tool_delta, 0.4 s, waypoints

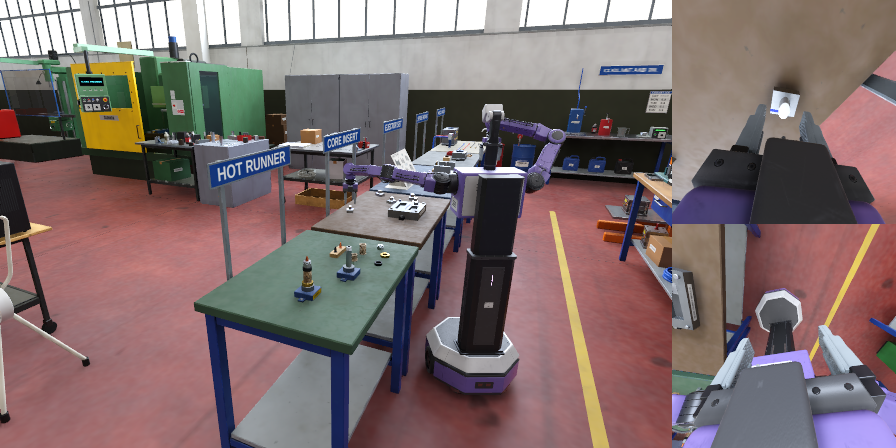R 913 394 2362, 0 100 0, 100 0 0, 94. L 91 693 2475, 0 100 1, -100 0 5, 50. Base. Camera 763, 0 32 95, 100 0 0

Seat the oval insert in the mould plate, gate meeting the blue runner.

R500500500 L499501534500500500476
